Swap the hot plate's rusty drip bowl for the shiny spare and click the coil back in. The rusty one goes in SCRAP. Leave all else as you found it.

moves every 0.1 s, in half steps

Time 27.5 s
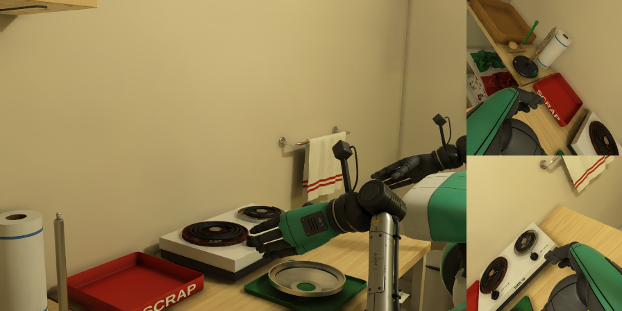C510 R609579591411538475484525595096t515488623i521606624m504606625r487607622l472604602e692630598 L527577482481536591592474529096t515512623i521394624m504394625r487393622l472396602e552617389

hold
R502494499 L502494499
R504482498e495488504 L506482498e499490507
R506468498501500502500e496476502 L506466498501500502500e503478507
R507456495e504464498 L507454497e510464502
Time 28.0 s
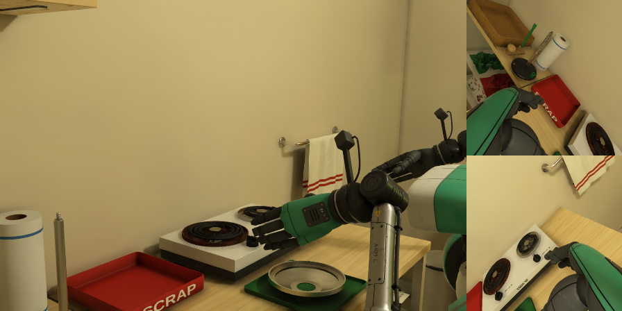C510 R610574591411537475483525595096t515488623i521606624m504606625r487607622l472604602e691627599 L527571482481536591592475529096t515512623i521394624m504394625r487393622l472396602e552614391

R507452495e506454498 L507450497501500502500e510458502
R502444499500500500500e501446502 L502442499e505456511
R500446500e504446498 L498446501e507454510
R500454500e509452496 L498456501e513456501
R500460500e508458494 L502460499e514460498
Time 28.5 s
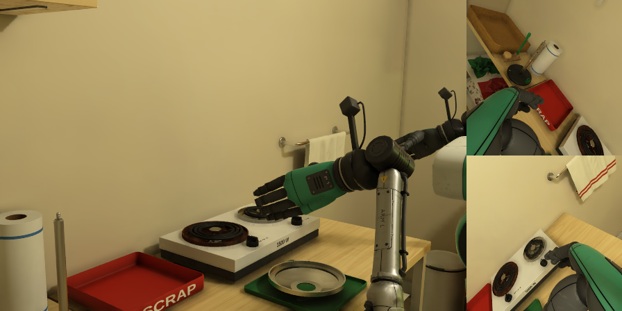C510 R611560591410537475483525595096t515488623i521606624m504606625r487607622l472604602e693613598 L528558482481535592592475529096t515512623i521394624m504394625r487393622l472396602e555602392

R500458500e508458494 L502458499e514458498
R500458500e510456493 L500458500e516458497
R500456500e510454493 L498458501e514458498
R497454499e509452496 L498456501e512458502
R498458501e507456497 L498458501e510460502
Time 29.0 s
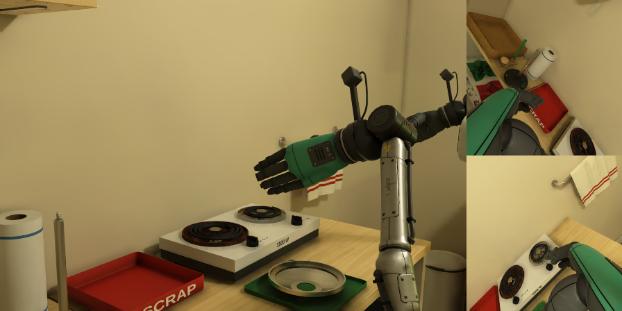C510 R610549591410537475483525595096t515488623i521606624m504606625r487607622l472604602e695600597 L528547482481535592592475529096t515512623i521394624m504394625r487393622l472396602e558591392

R498466501e505464496 L498466501e512466502
R498462501e505460496 L498464501e510466504
R498460501e505458496 L498460501e509464505
R498466501e501462497 L498464501499500498500e508468508
R496472502499500498500e498468496 L496474502e509474507
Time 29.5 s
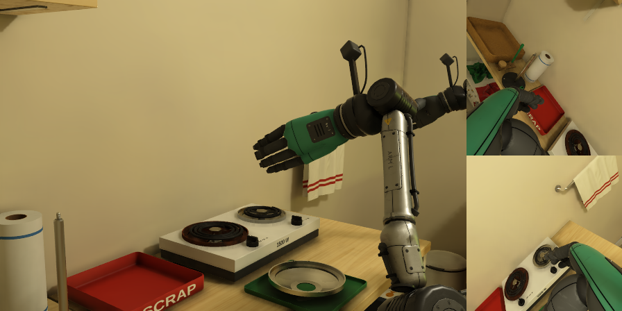C510 R610538591411537475484525595096t515488623i521606624m504606625r487607622l472604602e696590596 L528536482481536591592475529096t515512623i521394624m504394625r487393622l472396602e561582393

R496480502e498476496 L494482502e510482504
R496492500e495492498 Le505496507
Re494502501 L498500501
L498500501
hold
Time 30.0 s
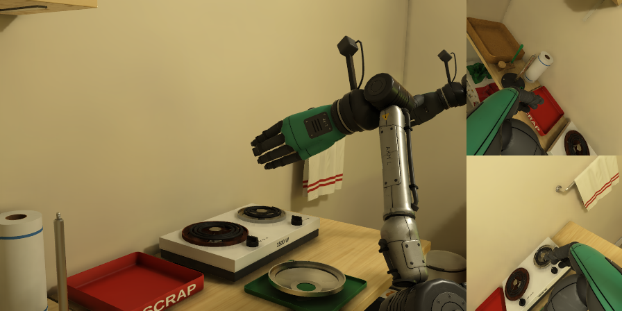C510 R609537591411538475484525595096t515488623i521606624m504606625r487607622l472604602e695587596 L527536482481536591592475529096t515512623i521394624m504394625r487393622l472396602e562580394

hold
hold
B503501496
B511503488
B520504479
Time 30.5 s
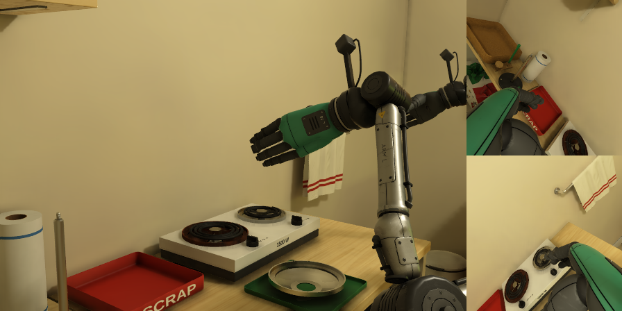C510 R610537592410537477486525596096t515488623i521606624m504606625r487607622l472604602e695587595 L525535485483536592593475527096t515512623i521394624m504394625r487393622l472396602e559580396

L491502504499500498500 B528506471
B534507465
B538508461
B538507460
L502498499 B536507462
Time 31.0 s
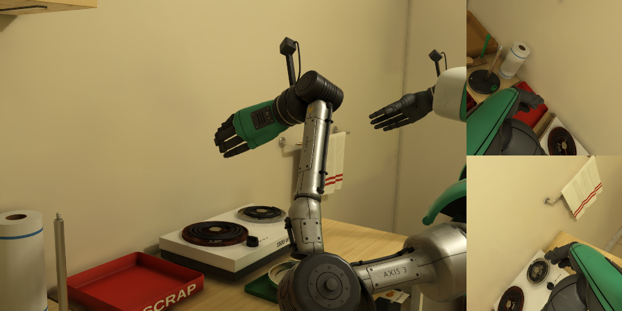C510 R607537604408538489499525597096t515488623i521606624m504606625r487607622l472604602e693587594 L508535509496536593596474514096t515512623i521394624m504394625r487393622l472396602e532580415

B532506467
R504498500 B525505473
B517504481
B508502491
hold
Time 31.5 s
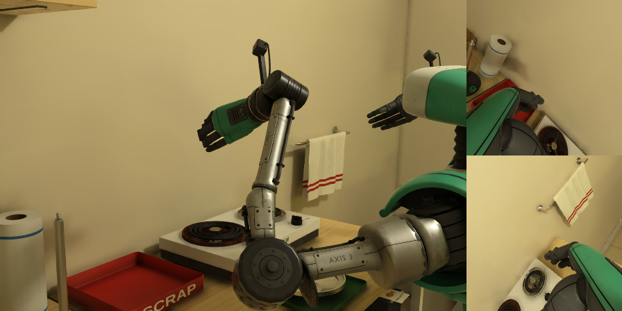C510 R606537610408538496506525597096t515488623i521606624m504606625r487607622l472604602e692587594 L501536523503536593596474507096t515512623i521394624m504394625r487393622l472396602e516580429

hold
hold
hold
hold
hold
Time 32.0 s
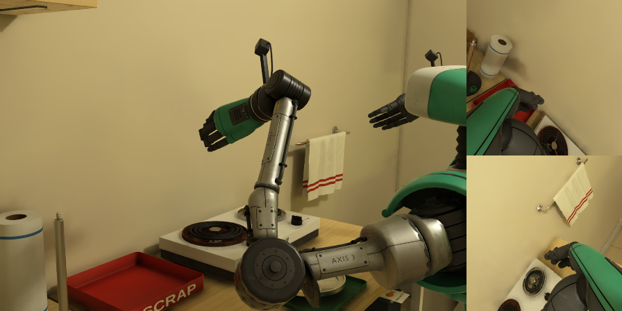C510 R607537610407538496506525597096t515488623i521606624m504606625r487607622l472604602e692587594 L502535522502536593596474507096t515512623i521394624m504394625r487393622l472396602e516580429

hold
hold
hold
Li501500500r500505501
Lm501500500r500528499l501515506
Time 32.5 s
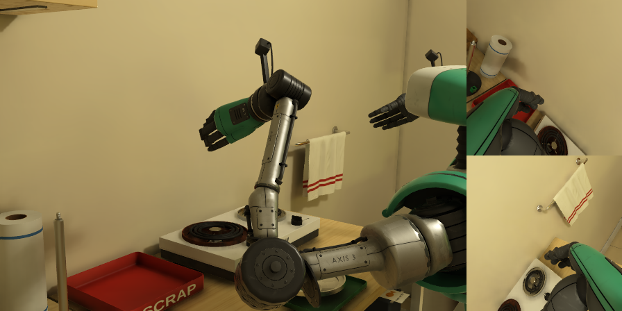C510 R607537610407538496506525597096t515488623i521606624m504606625r487607622l472604602e692587594 L502535522502536593596474507096t515512623i522395624m504394625r487396622l472396602e516580429

L500500500i502500500m502500500r501560478l505546502
Lr502560452l507564478
Lr504536447l506548454
Ll503521458
R500500500 Ll500500478
